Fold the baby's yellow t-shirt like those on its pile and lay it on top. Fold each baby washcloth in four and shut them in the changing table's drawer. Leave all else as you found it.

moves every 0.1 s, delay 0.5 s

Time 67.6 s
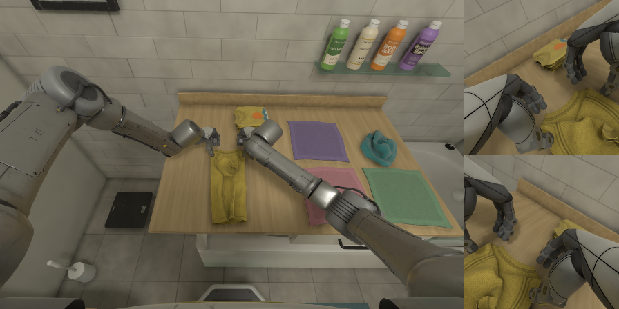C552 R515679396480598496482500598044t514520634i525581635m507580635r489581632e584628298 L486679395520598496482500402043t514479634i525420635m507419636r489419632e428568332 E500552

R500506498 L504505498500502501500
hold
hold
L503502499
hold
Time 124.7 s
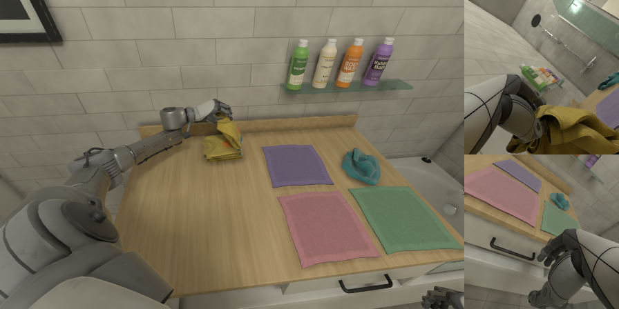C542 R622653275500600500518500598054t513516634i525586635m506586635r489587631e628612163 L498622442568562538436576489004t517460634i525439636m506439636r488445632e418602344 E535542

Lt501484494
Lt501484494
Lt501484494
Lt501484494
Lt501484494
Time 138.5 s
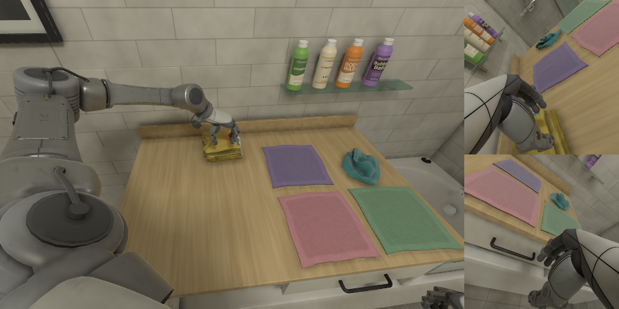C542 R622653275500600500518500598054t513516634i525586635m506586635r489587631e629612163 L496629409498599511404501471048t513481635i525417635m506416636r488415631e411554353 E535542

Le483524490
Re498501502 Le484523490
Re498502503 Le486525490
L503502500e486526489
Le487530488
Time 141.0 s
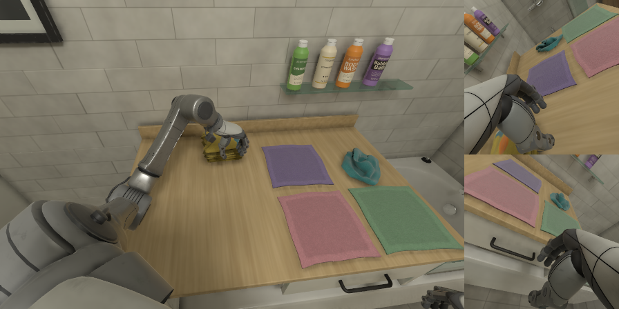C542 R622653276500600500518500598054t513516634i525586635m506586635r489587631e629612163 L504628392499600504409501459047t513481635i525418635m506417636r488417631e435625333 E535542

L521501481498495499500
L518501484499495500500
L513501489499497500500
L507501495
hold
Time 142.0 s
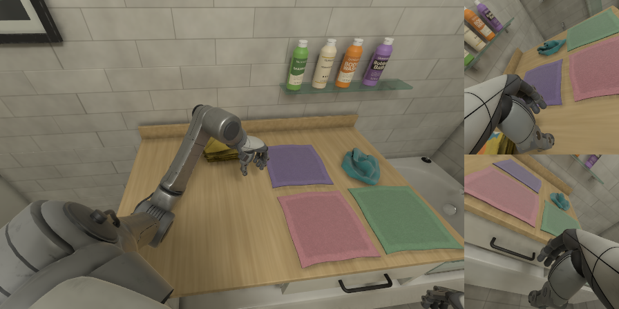C542 R622653276500600500518500598054t513516634i525586635m506586635r489587631e628612164 L521628374500600500418500443046t513480635i525418635m506418636r488418631e450635327 E535542

L503503502
hold
L502502501500499500500
hold
L502501500
R502499500e498500501 L502498500e493498496
R502492500e498494501 L502491500e493492496
R502484500e498486501 L501483500e492484496
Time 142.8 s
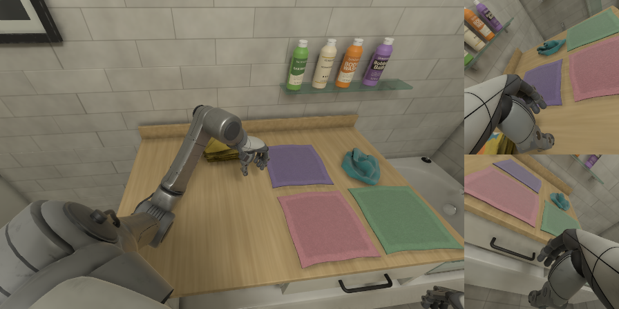C542 R622653276500600500518500598054t513516634i525586635m506586635r489587631e628612164 L521629374500600500418500443046t513480635i525418635m506418636r488418631e451635327 E535542

R501478500e500480502 L501477500e492478498
R501474500e501478502 L501474500e493476500
R502477501e500480502 L502476501e493478499
R502479501e499481502 L502478501e493479498
R502482500e498482501 L502481501e492480496
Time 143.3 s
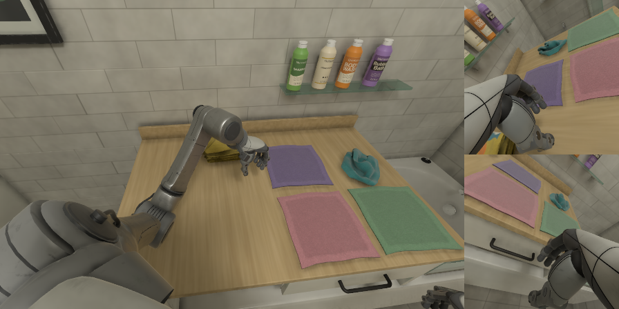C542 R622652276500600500518500598054t513516634i525586635m506586635r489587631e628612163 L521628374500600500418500442046t513480635i525418635m506418636r488418631e451635326 E535542

R502482500e498482501 L502481500e491480495
R502481500e498482501 L502480500e491479496
R501481500e497482502 L502481500e491480496
R502486500e495485501 L502486500e490482492
Re495493501
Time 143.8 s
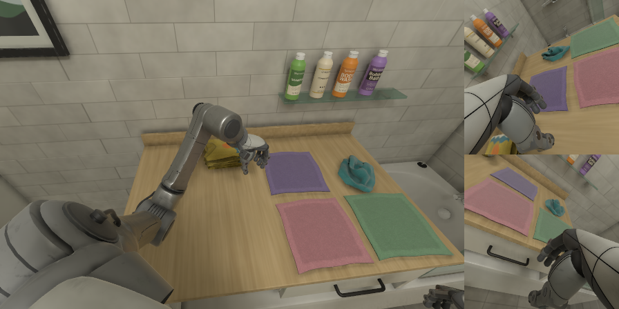C542 R622651276500600500518500598054t513516634i525586635m506586635r489587631e629611164 L521627374500600500418500442046t513480635i525418635m506418636r488418631e452635327 E535542

hold
hold
hold
hold
hold
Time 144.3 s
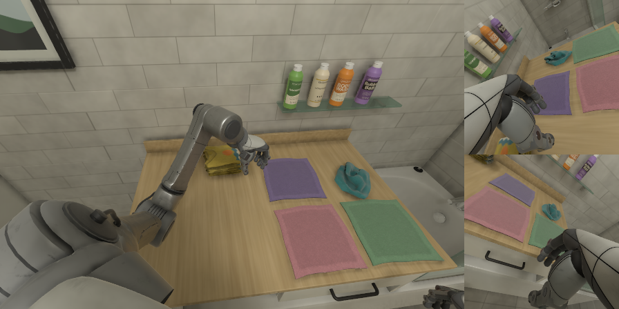C542 R622652276500600500518500598054t513516634i525586635m506586635r489587631e629611164 L521628374500600500418500442046t513480635i525418635m506418636r488418631e452635327 E535542

B501495505
B503487514
B506476526
B508466536
B511457546
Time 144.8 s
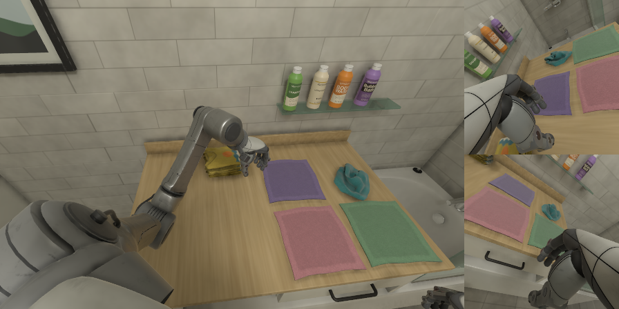C542 R622653276500600500518500598054t513516634i525586635m506586635r489587631e628612163 L521629374500600500418500442046t513480635i525418635m506418636r488418631e451636326 E535542

R504503494 L504499494 B515449556
B516442562
B517437567
B518434571
B520431575
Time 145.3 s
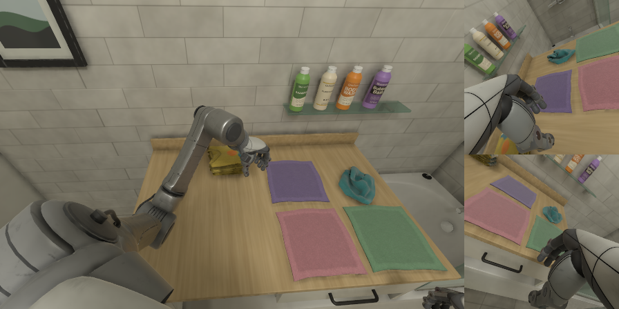C543 R623653273501600500518500598054t513516634i525586635m506586635r489587631e630611159 L523630372500600500418500442046t513480635i525418635m506418636r488418631e454636322 E535542

B519429577
B517430577
B517432575
B519435570
B519439565
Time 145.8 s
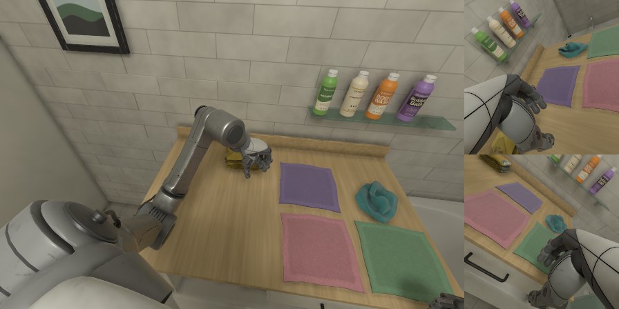C542 R624653271500600501518499598054t513516634i525586635m506586635r489587631e629610157 L523628370500600501418501442046t513480635i525418635m506418636r488418631e453636323 E535542

B517447557
B513455549
B510463540
B507472531
B505482520
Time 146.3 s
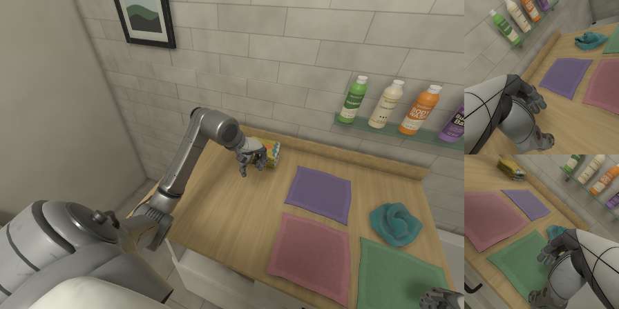C542 R617655276499600500518500598054t513516634i525586635m506586635r489587631e620614164 L517630374499600500418499442046t513480635i525418635m506418636r488418631e442637325 E535542

B502491509
hold
hold
hold
hold
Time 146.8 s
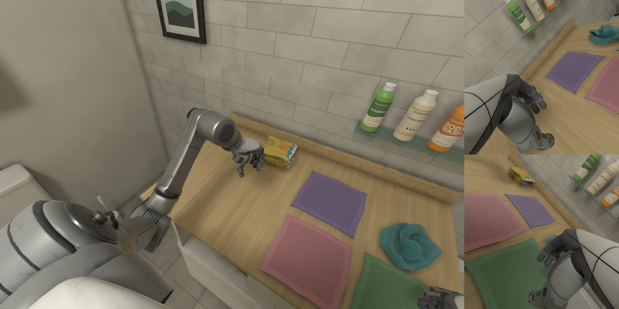C542 R617654275500600500518500598054t513516634i525586635m506586635r489587631e621614163 L516630373500600500418500442046t513480635i525418635m506418636r488418631e442637324 E535542

hold
hold
hold
hold
E498501
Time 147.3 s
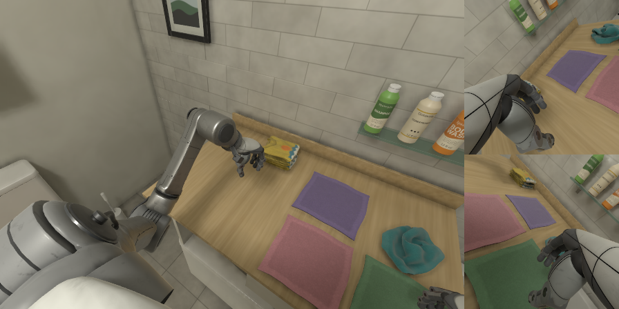C542 R617654275500600500518500598054t513516634i525586635m506586635r489587631e622614162 L516630373500600500418500442046t513480635i525418635m506418636r488418631e444637323 E535542

E484504
E456511
E421520
E393527
E379530
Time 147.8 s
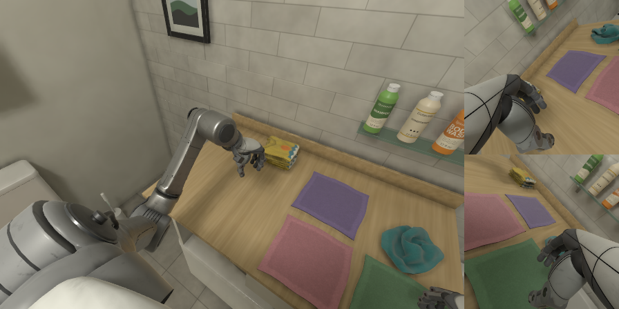C542 R617654275500600500518500598054t513516634i525586635m506586635r489587631e622614163 L516630373500600500418500442046t513480635i525418635m506418636r488418631e443637323 E535542

E385529
E409523
hold
hold
hold
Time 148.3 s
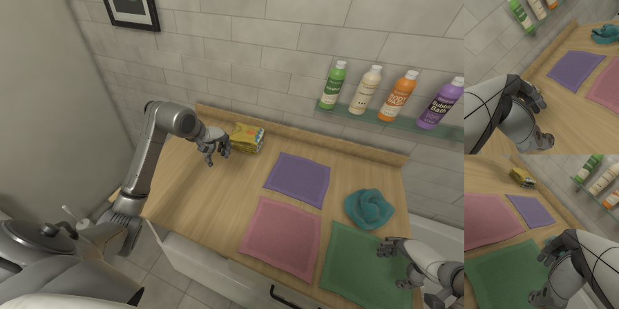C546 R602653303500600500493500600054t513516634i525586635m506586635r489587631e635613195 L481629373500600500435500424046t513480635i525418635m506418636r488418631e422636306 E521546

hold
hold
hold
hold
hold
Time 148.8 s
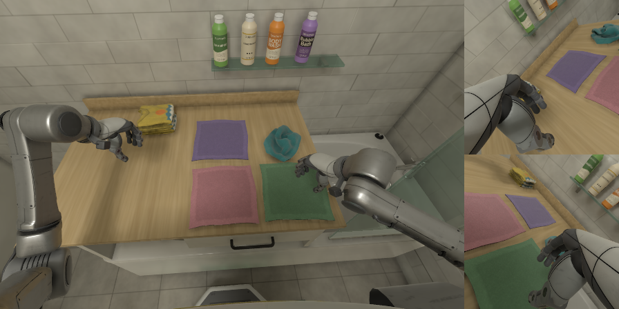C552 R563651340500600500451500587054t513516634i525586635m506586635r489587631e638611256 L422627352500600500474500404046t513480635i525418635m506418636r488418631e398634266 E496552

L502500499501502500500
L507499500502505499500
L514498502505509499500e497497503
L520497503507514498500e494496502
L527495502509518497500e493496501
L533493501511521495500e494496500
L540490500514524493500e493496499
L544487497516526491500e492496498
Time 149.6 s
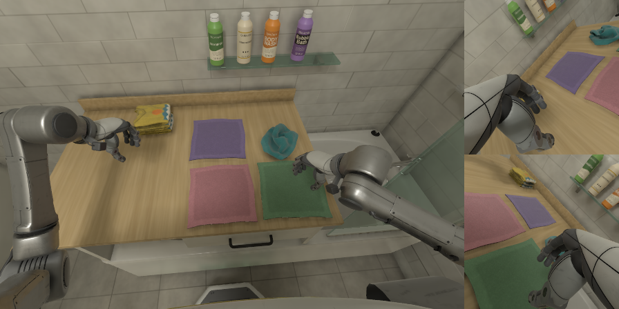C552 R562651340500600500450500587054t513516634i525586635m506586635r489587631e638611257 L423626351500600501472501404046t513480635i525418635m506418636r488418631e398634266 E495552

L547483494517526488500e491496498
L548479492518525484500e491495497
L546475491519523480500e490495495
L540471491519518477500e489495494
L532470493517513475500e489495494
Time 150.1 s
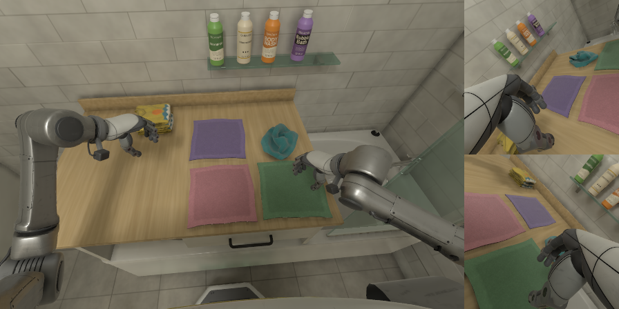C552 R562651340500600500450500587054t513516634i525586635m506586635r489587631e638611257 L438623353509598517443519420046t513480635i525418635m506418636r488418631e395633264 E495552

L523471499514507473500e489495494
L512475508510499472500e490494494
L500483520505491473500e490495494
L490495531500484475500e492495495
L483510540495478480500e495496498
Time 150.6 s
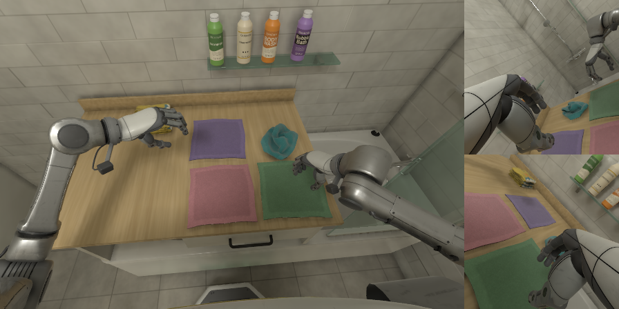C552 R562651340500600500450500587054t513516634i525586635m506586635r489587631e637611257 L462610351544582536428556459046t513480635i525418635m506418636r488418631e389631261 E495552

L482525544489474485500e499498503
L486538543485473491500e502499509
L492548539481474496500e506500514
L500551531478477501500e509499519
L506554521475481505500e510498524
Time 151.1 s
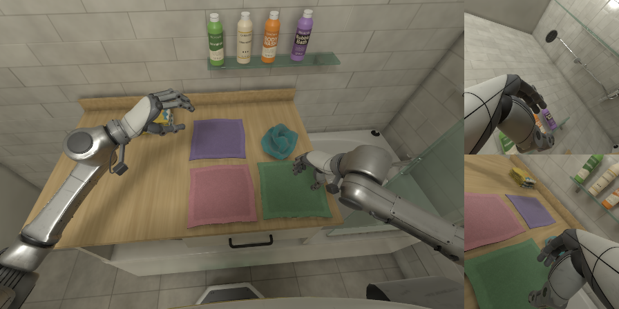C552 R562651340500600500450500587054t513516634i525586635m506586635r489587631e638611258 L468598358571549550463587467046t513480635i525418635m506418636r488418631e384628258 E495552

L509550512474484508500e511497526
L509545504474487510500e511495527
L507539497475489512500e509493527
L504534491477491512500e507492526
L500528487478492512500e506491524
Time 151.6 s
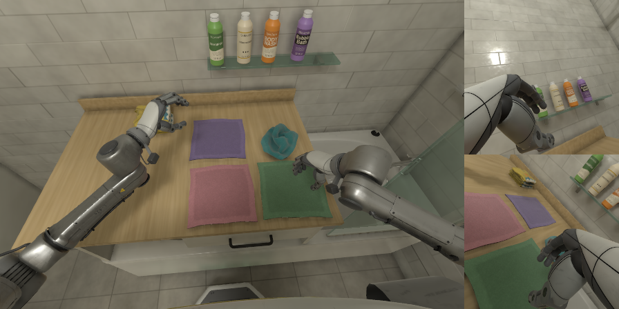C552 R562651340500600500450500587054t513516634i525586635m506586635r489587631e638611257 L462617380554556563496576436046t513480635i525418635m506418636r488418631e387629261 E495552

L498522484479493512500e506490523
L496518482481494512500
L495515482483496511500
L495511482485497510500
L495507483487497509500
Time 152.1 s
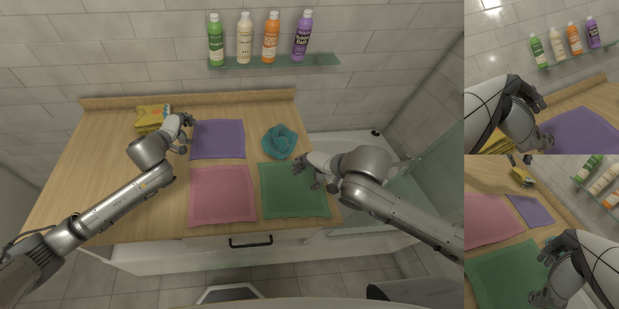C552 R562651340500600500450500587054t513516634i525586635m506586635r489587631e637611257 L465640381531586541503542409046t513480635i525418635m506418636r488418631e392628272 E495552

L496506485489498508500
L496504488492499506500
L497503491494499505500
L498502494
L499501497498500501500
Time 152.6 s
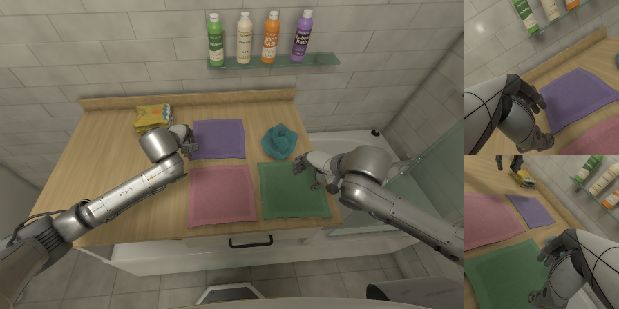C552 R562651340500600500450500587054t513516634i525586635m506586635r489587631e637611257 L462650371510599514507513401046t513480635i525418635m506418636r488418631e394624280 E495552

hold
hold
hold
hold
hold
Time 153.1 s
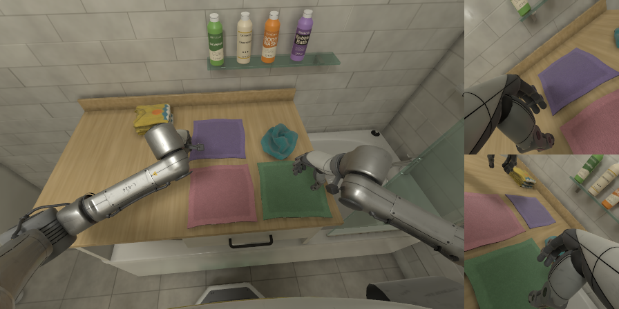C552 R562651340500600500450500587054t513516634i525586635m506586635r489587631e637611257 L460652365500600501509500400046t513480635i525418635m506418636r488418631e396623284 E495552

L498500498
L497499497
hold
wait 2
R493501503500501500500 Lt500499500i500501500m500501500
R486501507500502500500t500501500i500499500m500499500r500499500 Lr500501500
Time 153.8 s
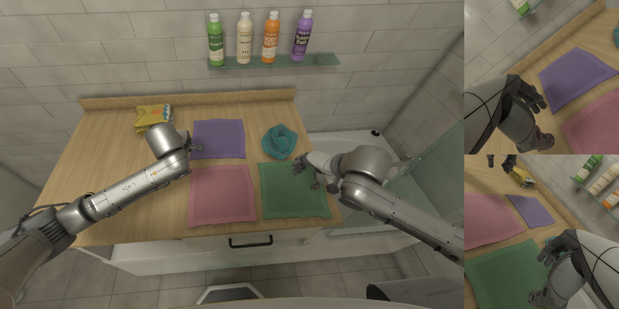C552 R562651340500600500450500587054t513516634i525586635m506586635r489587631e637611257 L460651365500600500509500400046t513480635i525418635m506418636r488418631e396623284 E495552

R479502512500504500500t500505500i500498500 L499502500
R474502515500505500500t500502500i500499500 L499503500t500498500r500501500
R468504518500506500500t500502500i500499500r500498500 L499505500t500499500i500501500m500501500
R464506521501507500500t500506500i500496500m500497500r500497500 L499507500t500498500r500502500
R461510522501508500500t500501500i500497500 L500510500i500501500m500501500
R460512523500508500500t500503500m500499500r500496500 L500512500501500500500i500502500m500502500
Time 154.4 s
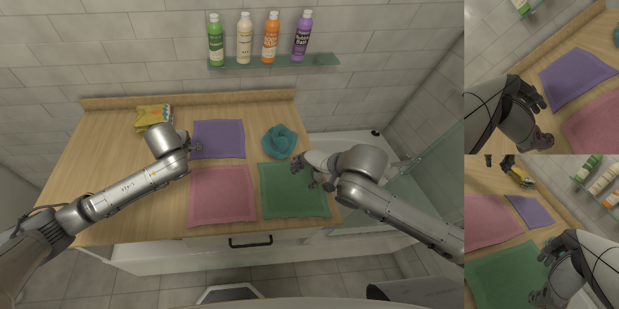C552 R559651342500600500452500587054t513516634i525586635m506586635r489586631e635613260 L460651365500600500509500400044t514480635i525419635m506419635r488418632e395623284 E495552

R461516523500509500500t500507499i500496500m500497500 L500516500
R463518523501509499500t500502500i500497500 L500519500t500498500r500501500
R465521522501509499500i500499500m500499500r500498500 L501521500m500501500
R468522520501509500500t500504500i500497500m500498500r500497500 L501522501i500501500m500501500r500502500
R473524518501510501500t500501500i500498500m500497500 L501523501
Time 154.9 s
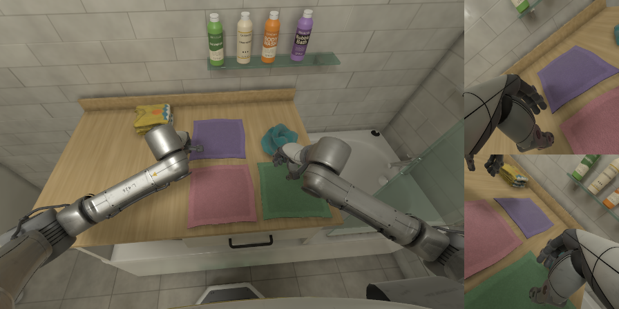C552 R543654352500600500462500592045t514522634i525582635m506583635r489583631e619625273 L460654365500600499509499400041t514478635i524420635m506420635r488420631e396623283 E495552

R477524516501509500500t500502500m500499500 L501524501e503503498
R482526513501507500500t500506499i500496499m500498500r500499500 L501525500e503503498
R485527511502505500500t500499500i500499500 L501526500501500500500e504505497
R489528508502504500500 L502527500e506506496
R492526506502503500500 L502526500502500500500e506506496
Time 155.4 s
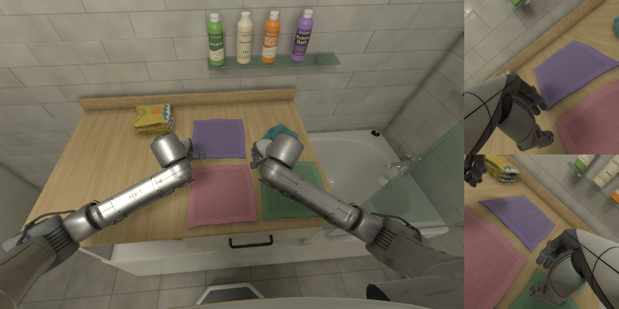C552 R525663364500600499477501597039t514525634i525579635m506580635r489579631e597635283 L460663366500600500509500400038t514476635i524422635m506422635r488422631e398626280 E495552

R495522504501502501500i500501500 L502521500
R497517502501502501500t500499500 L501517500
R499509501 L501509500
hold
L500503499t500499499
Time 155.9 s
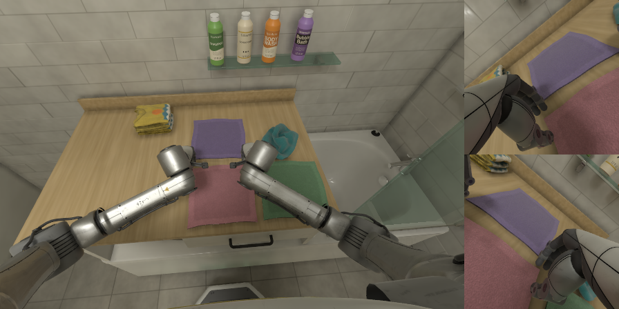C552 R516676371501600501489500599033t515527634i525576635m506577635r489577631e583639285 L461676367500600500509500400037t514476635i524423635m506423635r488423631e400629278 E495552

Li501500500
Rt500501500i500499500m500499500r500498500 Lt500497500i501502500m500502500r500502500
R501502499t500502500r500496500 L500502498t500496500i500502500m500501500r500505500
R501502498t500508499i500496500m500498500r500495500 Lt501491498i499504499m500502499r500505500
R501502497t501513497i499493498m500497499 L500503497t501485497i499508499m500504499r500505500
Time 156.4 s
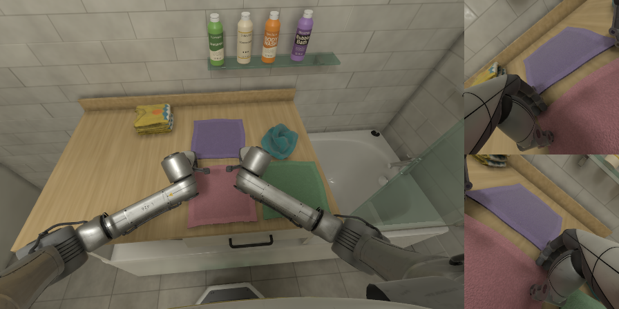C552 R514682373500600502491498600035t514525634i525576635m506577635r489577631e580640285 L461682368500600502509502400037t514476635i524423635m506423635r488423631e402631277 E495552

R501502497t501514497i499493498m500496499r500497500 Lt501486497i499507498m500504499
R501502497t500510498i500494499m500496499r500497500 L500501497t500491498i500505499
R501502497t499505499i500497500 L500501497t500494499i500504499m500503500r500503500
R501501497t499504499i500497500m500497500r500498500 L500501496t499497500m500503500
R501501497t499504499r500497500 Lt499497500i500503500m500503500r500503500
R500501497t499503500i500497500m500497500 L500501497t499497499i500503500m500503500r500503500
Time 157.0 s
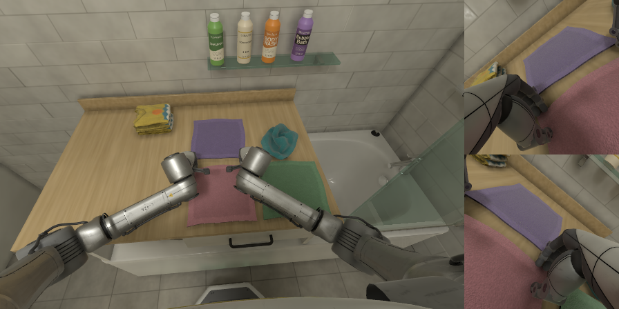C552 R514682372500600502491498600026t515531633i525572635m506575635r489572631e580640285 L462683367500600502509502400026t516468633i524427635m506426635r488428631e402631276 E495552

R500501497t499503500i500497500r500497500 L500501497t499497499i500504500m500503500
R500501497t499503500m500498500 L500501497t499497499m500503500r500503500
R501501497t499503499i500497499m500497500r500497500 L500501497t499497500i500503500
R501501497t499503499i500497499 L500501497t499497499i500503499m500502499r500502500
R501501497t499503499i500496499m500497500r500498500 L501501497t499496499i500504499m500502500r500502500
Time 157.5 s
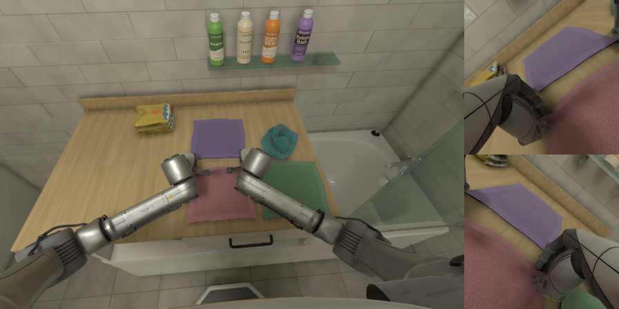C552 R514683371500600502491498600010t517541631i524566634m506570634r489568631e580640283 L462683366500600502509502400009t517458631i524434634m506431634r488432631e402632275 E495552

R500501497t499503500 L501501497t499496499m500503500r500502500
R500501497t499504500r500499500 Lt499496499i499504499
Rt499504499m500498500r500498500 L500501498t499495499r500501500
Rt499505498i499495499r500498500 Lt500495499i499505499r500501500
Rt499505498m500497499r500498500 Lt500495499m500502500
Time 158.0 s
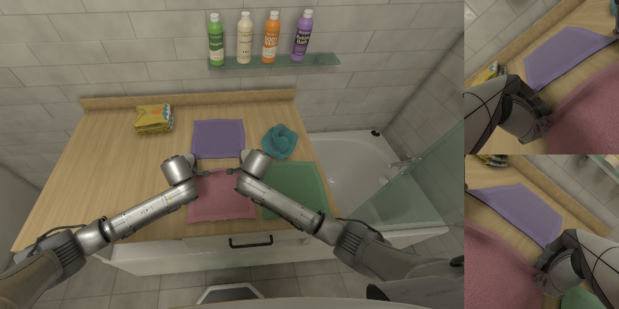C552 R514683370500600502491498600005t518544631i524563634m506566634r489564631e581641283 L462683365500600502509502400005t518456631i524436634m506434634r488436631e402632275 E495552

Rt500505498 Lt500495498m500503499r500502500
Rt500505499r500499500 Lt500494498i499506498
Rt500505499i500495499 Lt500494498m500503499
Rt500506498m500498500 Lt500494498
Rt500506498i499494499m500497500r500499500 Lt500494498
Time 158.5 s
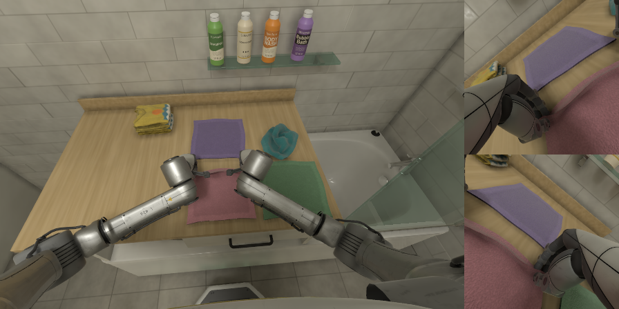C552 R514683369500600502491498600003t518545632i524563634m506564634r489562631e581641282 L462683364500600502509502400003t518456632i524437634m506436634r488439631e402632274 E495552

Rt500506498i499494498 Lt500494498
Rt500507498i499493498m500497499r500498500 Lt500494498
R501501499t500508497m500497499 L500501499t500493498
R501496498502500500500t500508497e504498503 L500496498502500500500t500493498
R501491496504500500500t500508497r500499500 L500490497504500500500t500493498r500501500
R500486494505500500500t500508497m500497499 L501486495505500501500t500493497i500507498m500503499
R500484492506500501500t500508497 L501484492506500501500t500493498
R500483489507500501500t500508497 L502483488507500501500t500493498
R501483485507500501500t500508497i499493498 L501483485507500500500t500493498e492500490
R501483481507500500500t500508498 L502484481507500500500t500493497r500501500e491500488
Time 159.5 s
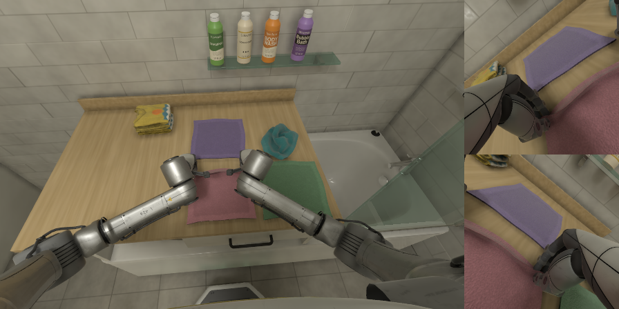C552 R514682369500600503491497600001t518544632i524562635m506562635r489558631e582641282 L462682364500600503509503400002t518455632i524437635m506438634r489440631e401632274 E495552

R502485477507500500500t500508497 L502485477507500501500t500493497m500503499
R501488474508500500500t500508497m500497499 L503488473508500501500t500493497
R502491471508500501500t500509497i499492497r500499500 L503490471508500501500t500493498i498508498
R502495468508500501500t500509497e510504474 L503494468508500501500t500493498
R502498467508500501500t500508497 L502498468508500501500t500493497
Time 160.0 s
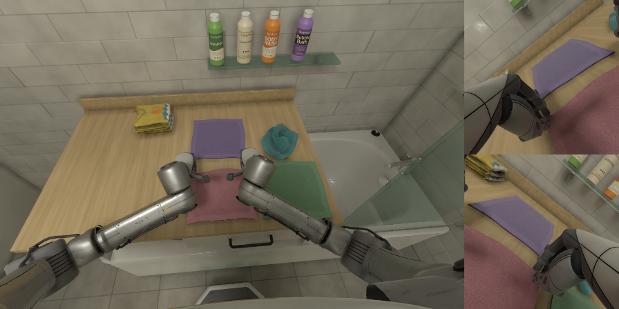C552 R514673365499599513491486599001t518545632i524562635m506562635r489558631e585642277 L462673360499599514509514401001t518455632i525437635m506438634r489441631e399633269 E495552

R502503469508500501500t500508497m500496499 L502504468508500501500t500492497i499508497m500503499r500501500e495504472
R501507470508500501500t500508497 L503507470508500500500t500492497e496504473
R501511473508500500500t500508497 L503511473508500500500t500492497e497504473
R501514475508500500500t500509497 L502514475508500501500t500492497e499504474
R502516479508500501500t500509497 L502516479508500501500t500492497e499502478
